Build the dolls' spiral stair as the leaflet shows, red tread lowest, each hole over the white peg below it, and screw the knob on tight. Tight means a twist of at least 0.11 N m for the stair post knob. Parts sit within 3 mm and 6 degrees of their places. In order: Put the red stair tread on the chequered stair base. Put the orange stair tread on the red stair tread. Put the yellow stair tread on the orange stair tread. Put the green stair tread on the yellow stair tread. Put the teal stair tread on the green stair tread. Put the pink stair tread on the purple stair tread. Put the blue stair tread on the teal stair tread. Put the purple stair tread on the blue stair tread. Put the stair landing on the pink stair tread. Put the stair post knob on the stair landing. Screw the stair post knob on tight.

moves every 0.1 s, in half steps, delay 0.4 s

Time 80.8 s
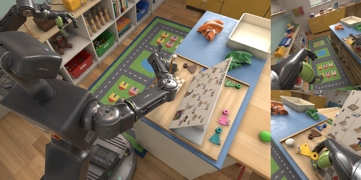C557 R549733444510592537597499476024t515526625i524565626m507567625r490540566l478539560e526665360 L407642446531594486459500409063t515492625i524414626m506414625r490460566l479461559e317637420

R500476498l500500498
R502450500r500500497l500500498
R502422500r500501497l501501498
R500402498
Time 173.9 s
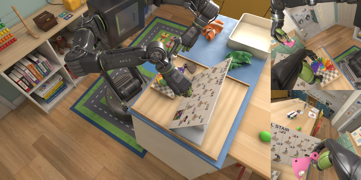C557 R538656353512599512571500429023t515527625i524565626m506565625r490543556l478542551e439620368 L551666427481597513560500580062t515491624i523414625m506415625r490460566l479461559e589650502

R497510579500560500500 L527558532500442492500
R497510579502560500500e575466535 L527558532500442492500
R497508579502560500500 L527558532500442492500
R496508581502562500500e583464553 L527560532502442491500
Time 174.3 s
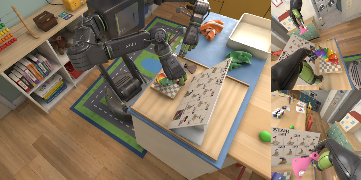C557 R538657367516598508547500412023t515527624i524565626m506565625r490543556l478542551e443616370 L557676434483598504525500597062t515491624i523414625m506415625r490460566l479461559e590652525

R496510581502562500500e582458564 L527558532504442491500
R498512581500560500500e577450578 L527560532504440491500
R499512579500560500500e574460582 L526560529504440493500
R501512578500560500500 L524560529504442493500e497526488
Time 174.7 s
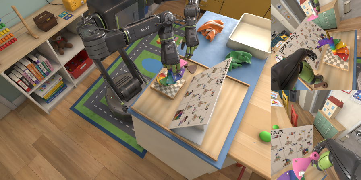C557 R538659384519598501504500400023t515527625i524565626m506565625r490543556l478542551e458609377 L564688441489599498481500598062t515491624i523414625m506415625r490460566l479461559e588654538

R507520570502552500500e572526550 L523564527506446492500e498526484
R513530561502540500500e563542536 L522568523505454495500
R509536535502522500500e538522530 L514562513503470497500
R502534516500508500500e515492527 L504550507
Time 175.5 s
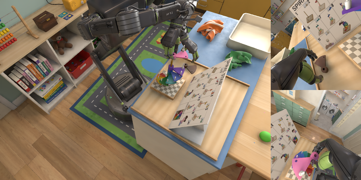C557 R541667414516598486434500425023t515527624i524565626m506565625r490543556l478542551e487605402 L575716454500600500417500556062t515491624i523414625m506415625r490460566l479461559e585664538

hold
Rt500512497m499496499
R496502499 L498500499
R494504500e497490505 L497500497
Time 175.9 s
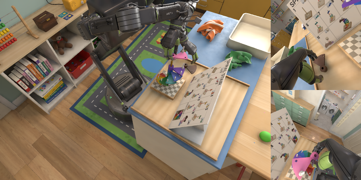C557 R541668414516598486433500425023t515527624i524565626m506565625r490543556l478542551e488603404 L575718454500600501417499556062t515491624i523414625m506415625r490460566l479461559e585665538

R494504500e496488507
R496502501500500498500 L496500499
hold
hold
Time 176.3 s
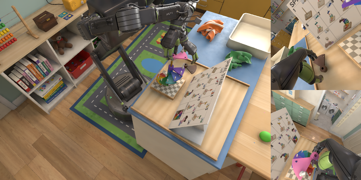C557 R541669414516598486434500425023t514527624i524565626m505566625r490543556l478542551e488603404 L575718454500600501417499556062t515491624i523414625m506415625r490460566l479461559e585665538

R500504498505502503500
R500506498508504506500e508520492
R498512499
R498516499e506522490
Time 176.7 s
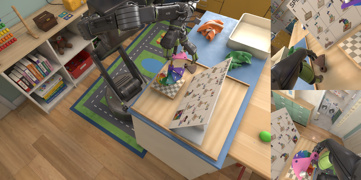C557 R540669414516598486434500425023t514527624i524565626m505566625r490543556l478542551e487602405 L575718453500600501417499556062t515491624i523414625m506415625r490460566l479461559e585666537

R498518499e505516495
R496518501e504506501
R496520501e504496507
R496520501e502492510
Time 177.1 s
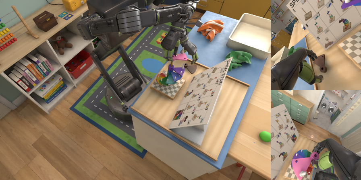C557 R540671414513599489432501427023t514527624i524565626m505566625r490543556l478542551e488605403 L575718453500600501417499556062t515491624i523414625m506415625r490460566l479461559e585666537

R498512500e502494508
hold
Rt502512497
hold
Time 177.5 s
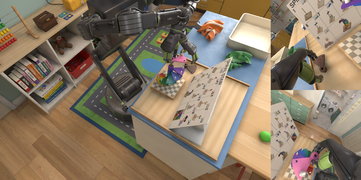C557 R540675414513599489432501426023t514527624i524565626m505566625r490543556l478542551e489607403 L575718453500600501417499556062t515491624i523414625m506415625r490460566l479461559e585666537

hold
R496504499500504500500e502494508
R498506499502506501500e503490512 L498500500
R498508500e502494510
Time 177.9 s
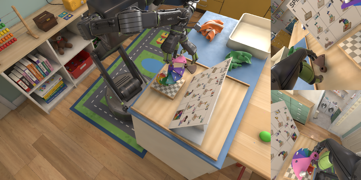C557 R540676414513599489432501426023t514527624i524565626m505566625r490543556l478542551e489606404 L575718453500600501417499556062t515491624i523414625m506415625r490460566l479461559e585666537

R496508501e501496506
R496510499e501496506
R498508499500502498500e502494510
R498506500500504500500e504490516
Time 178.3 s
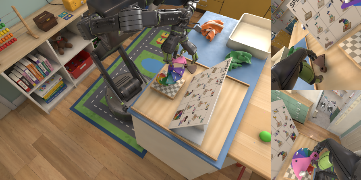C557 R541676414512599490430501428023t514527624i524565626m505566625r490543556l478542551e490605405 L575718453500600501417499556062t515491624i523414625m506415625r490460566l479461559e585665537

R496504501500508500500e504480526
R496504501500516500500e507470544
R498502500500522500500e508472549
R498500500500512500500
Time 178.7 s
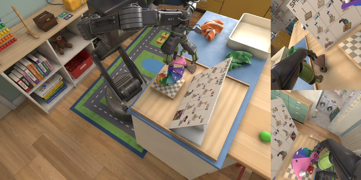C557 R541678414512599489430501429023t514527624i524565626m505565625r490543556l478542551e490604406 L575718453500600501417499556062t515491624i523414625m506415625r490460566l479461559e585666537

R496502499500498500500
R496506499500490500500e497504488
R498506499500488498500e496506484
R498508500500488498500
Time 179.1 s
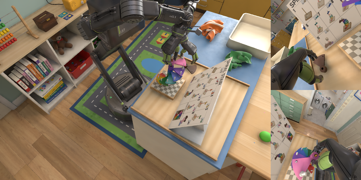C557 R541678414511599488422501438023t514527624i524565626m505566625r490543556l478542551e491599414 L575718453500600501417499556062t515491624i523414625m506415625r490460566l479461559e585666537

R496510501500490500500e499510486
R496510501500492500500e499516482
R498510499500492500500e500514484
R498512499500494500500e501512487
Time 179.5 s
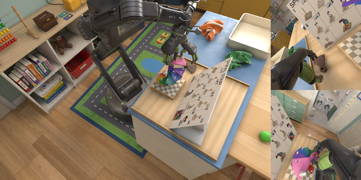C557 R541679413512599489426501432023t514527624i524565626m505566625r490543556l478542551e491600413 L575718453500600501417499556062t515491624i523414625m506415625r490460566l479461559e585665537

R496512501500496500500e501512489
R496510501e501514489
R498510500e502514491
R498510500
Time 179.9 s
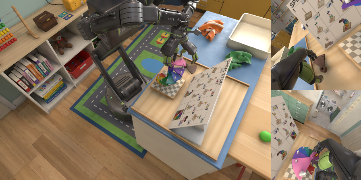C557 R541681413512599490431501428023t514527624i524565626m505566625r490543556l478542551e491602410 L575718453500600501417499556062t515491624i523414625m506415625r490460566l479461559e585666537

R498510500
hold
hold
Rt502510497
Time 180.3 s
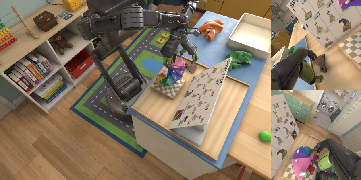C557 R541683414512599490432501427023t514527624i524565626m505566625r490543556l478542551e491605407 L575718453500600501417499556062t515491624i523414625m506415625r490460566l479461559e585666537

R496502499t501505499i500497499m500498499
R496500501t500499500i500501500m500501500
Rt500498500i500503500m500503500
R498496500t500496500i500505500m500505500
R498490500t500489500i500512500m500511500r500499502l500499501
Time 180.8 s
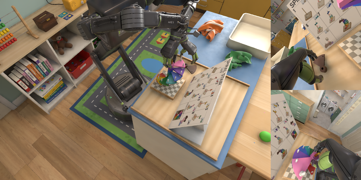C557 R541684414512599490432501427023t514527624i524565626m505565625r490543556l478542551e492606407 L575718453500600501417499556062t515491624i523414625m506415625r490460566l479461559e585665537

R496472499t501491500i500510500m501509500r500500504l501498505e494496491
R496456499r500499504l500498504e490498484
R498452499t501499500r500498506l500500504e490500484
R498456500r500498505l500499504e491502488
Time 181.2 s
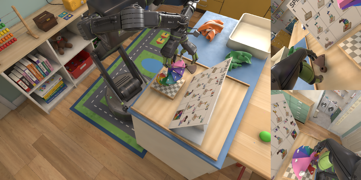C557 R541684414512599490432501427028t514525624i524568625m505568625r490543556l478542551e491606407 L575718453500600501417499556062t515491624i523414625m506415625r490460566l479461559e585666537

R498472500r500500503l501499504e494502493
Rr500500502
R496500501r500500502l501500502
hold
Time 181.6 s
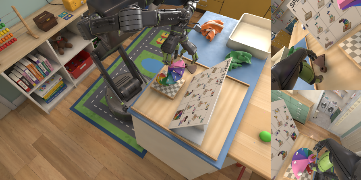C557 R540677414512599490432501427046t515516624i524577626m506577625r490542560l478540555e489605404 L575718453500600501417499556062t515491624i523414625m506415625r490460566l479461559e585665537

L498506500t500493500i500507500m500506500
L498528500500506498500t500487500i500513500m500512500
L498550500500512498500i500512500m500512500
L500554502500510500500t500489500i500512500m500512500
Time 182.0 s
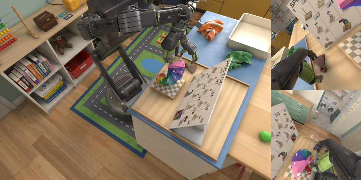C557 R540672414512599490432501427046t515516624i524578626m506577625r490541565l479539559e489605403 L575718453500600501417499556062t515491624i523414625m506415625r490460566l479461559e585666537

L499546502500508500500t500491500i500511500m500512500
L498532500t500491500i500511500m500512500
L498518499t500491500i500504500m500505500
L496508499t500499500i500499500m500501500
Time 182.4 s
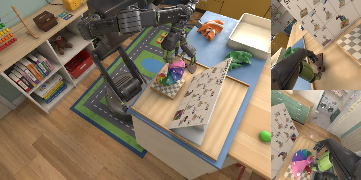C557 R540672414512599490432501427046t515516624i524578626m506577625r490541566l479539560e489605403 L575725453500600501420500560039t515480624i523426625m506426625r490460566l479461559e584667538

Lt501494498i500501499m500502498r500500499l500499499
Lt502489496i499504498m500505497r500500497l500500497
L498502500t502488496i499506498m500507497
Lt501487497i499506499m500507498r500500497l501500497
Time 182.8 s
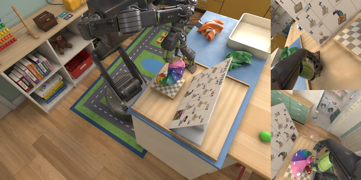C557 R540672414512599490432501427046t515516624i524578626m506577625r490541566l479539560e489605403 L576731453500600501422500562024t514475625i524436626m506436626r490460566l479461559e583669539

Lr500500497l501499497
R496498499 Lt500492499i500504500m499505499
R490486492500494500500e490500486 Lt500492498r500500497l500500498
R480474484500486498500e477502467 Lr500500497l500500498
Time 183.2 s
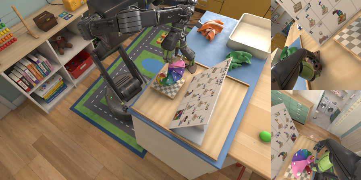C557 R540672414512599490432501427046t515516624i524578626m506577625r490541566l479539560e489605403 L575731453500600501422500562023t515473624i523435625m507435625r490460563l479461557e583669539

R468478471497468497500 Li499503499m500505498l500500498
R459490459497452497500 L496498499
R454496458497446497500 L496480499r499499499l500499499
R457498459499444496500 L498456500
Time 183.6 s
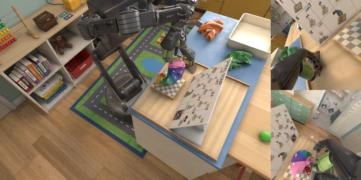C557 R540670413512599490433501426046t515516624i524578626m506577625r490541566l479539560e488605402 L575731454500600501422500562023t515474624i524436625m506435626r491460560l479460554e583669539

R459500461499444496500e410492446 L498430500500498500500
R459502461499444496500e402498448 L498410500500494500500r500499499l500499499e515464494
R457502461499442496500e394510448 L495396497500478500500e517470469
R457502461499442496500e385520451 L490392494500460500500t500489498i500504499m500506498r500499499l500499499e519484437
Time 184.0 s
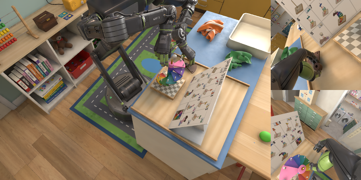C557 R531667405518598494464501407046t515516624i524578626m506577625r490541566l479539560e475603390 L575728453500600501422500562023t515474624i523436625m506435625r490460558l479460552e583669539

R459502459500444494500e378530458 L487392489500450500500t500488497i500505498r500498499e521486410
R461502460501446496500 L486398485502446500500e523462395
R465502468501454496500 L486412485502454500500t501488497m500507498e522416406
R471502474501462496500 L489428488502462500500m500507497e515382428
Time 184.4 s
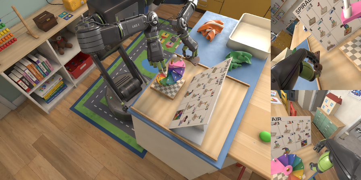C557 R523667396522598503508501400046t515516624i524578626m506577625r490541566l479539560e454603378 L575708453500600500415500552023t515474624i523436625m506435625r490459557l478459551e586663537

R474500478500464498500 L492434492500464500500
R473500474501460498500 L486428487500460500500e490364443
R469502468503454497500 L478420479502454500500e473348435
R464502462503448497500 L467420465502448500500e456360422
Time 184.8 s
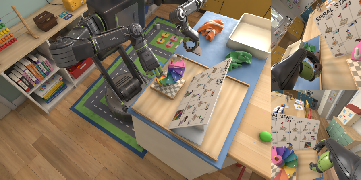C557 R515667389522597512544501410046t515516624i524578626m506577625r490541566l479539560e428611371 L572687450500600500402500520023t514473624i524436625m507435626r490457556l478458551e590653518

R461502460503444497500 L450432447500446500500e439384406
R461502460503442495500 L436454434500444500500e424404393
R464502462503442495500 L428478427500444500500e411422390
R464500462501442498500 L428494425500446500500e400438397
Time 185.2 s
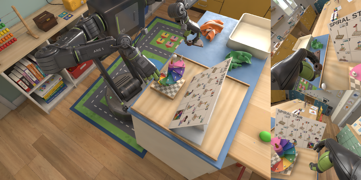C557 R509667383519596520570501429046t515516624i524578626m506577625r490541566l479539560e410619370 L569671446501600500401501487023t515473624i524436625m507435625r490457556l478458551e589624506

R464500464501442498500 L430500427500448500500e394452405
R464502464504444499500 L436504434498456500500e400470420
R461500458504444499500 L444508442498472500500e424496437
R462500462502456500500 L461518460498486500500e466526453
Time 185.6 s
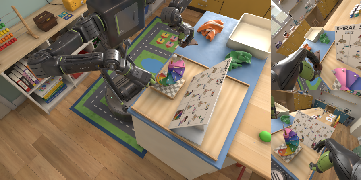C557 R501667374511595530593501464046t515517625i524578626m506577625r490541566l479539560e398627373 L555662431501600501415501447023t515473624i524436625m507435625r490457556l478458551e573603483

R467500467500474500500 L481524482e501538471
R476500477 L495522497t502490498i499504500m499506498e513532486
R488500493 Lt502492498i499503500e507514496
R496500501500500500500 L499504504
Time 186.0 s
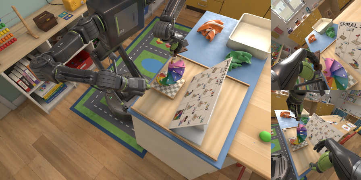C557 R493668365500594534600500499046t515517625i524578626m506577625r490541566l479539560e399631372 L543663417501600501432501426023t515473624i524436625m507435625r490457556l478458551e552597465

Lm500505498
Lt500491498
hold
L503502503
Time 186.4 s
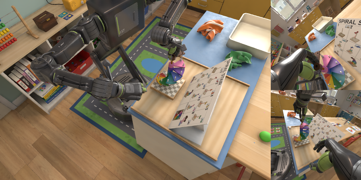C557 R487667360496594534599500511046t515517625i524578626m506577625r490541566l479539560e399631372 L541666415501600500434501425023t516474624i524436626m506435625r490457556l478458551e553603461

R503502505 L503502505
L503502505
R501500506
R501500504
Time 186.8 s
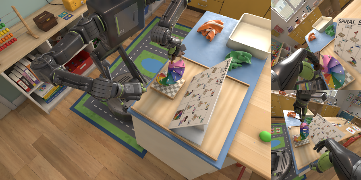C557 R487667360496594534599500511046t515517625i524578626m506577625r490541566l479539560e400631372 L541666415501600500434501425023t515474624i524436626m506435625r490457556l478458551e553603461

hold
L499502504
L499504504501502498500
L499508502505504495500e495512489
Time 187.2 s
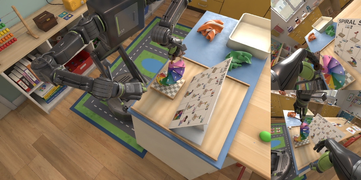C557 R488668360496594534599500511046t515517625i524578626m506577625r490541566l479539560e400631372 L541667415501600500434501425023t515474624i524436626m506435625r490457556l478458551e554603462

L499512502e499518488
L501512504e506518492
L501512504e505512497
L501512504e501508496
L501510504
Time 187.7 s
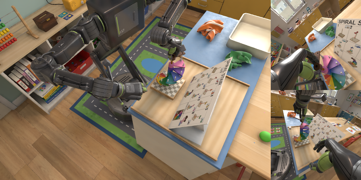C557 R488667360496594534599500511046t515517625i524578626m506577625r490541566l479539560e400631372 L541667415503600502433503426023t515474624i524436626m506435625r490457556l478458551e553604461

L500510502
L499510502
L499510504
L501508504
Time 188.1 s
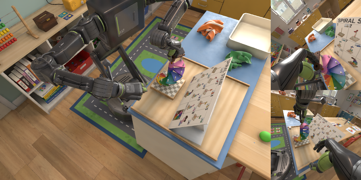C557 R488668360496594534599500511046t515517625i524578626m506577625r490541566l479539560e400631372 L541670415504600502433504426023t515474624i524436626m506435625r490457556l478458551e554607460

Lt499492498
hold
hold
L499502502500500498500
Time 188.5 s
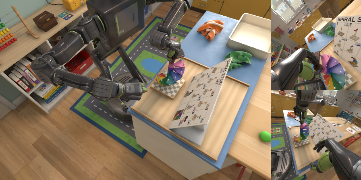C557 R488668360496594534599500511046t515517625i524578626m506577625r490541566l479539560e400631372 L541672415504600502433504426023t515474624i524436626m506435625r490457556l478458551e555608459

L499506502500498498500
L499510504499498496500
L499512504500498498500
L499512504500496500500e493496498
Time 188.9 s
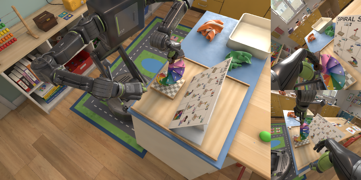C557 R488668360496594534599500511046t515517625i524578626m506577625r490541566l479539560e400631372 L542672415504600502433504426023t514474624i524436625m506435625r490457556l478458551e555608459

L501512504e491492498
L500510502e491492498
L499510502t501492499e493498498
L499510504e496498499
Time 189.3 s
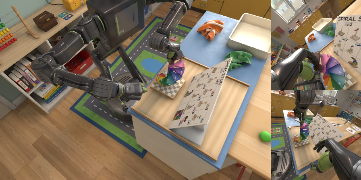C557 R488668360496594534599500511046t515517625i524578626m506577625r490541566l479539560e400631372 L541674415506600502434505425023t514474624i524436625m506435625r490457556l478458551e554609459

L501512504e498500499
L500510502e498500499
hold
L500502502t501490498i499504499
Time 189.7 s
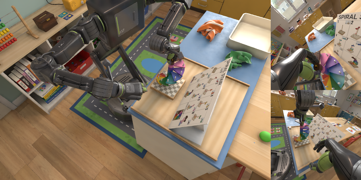C557 R488667360496594534599500511046t515517625i524578626m506577625r490541566l479539560e400631372 L541675415505600502435505424023t514474624i524436625m506435625r490457556l478458551e553607458

Li499505498m500506498
L499502504
hold
hold
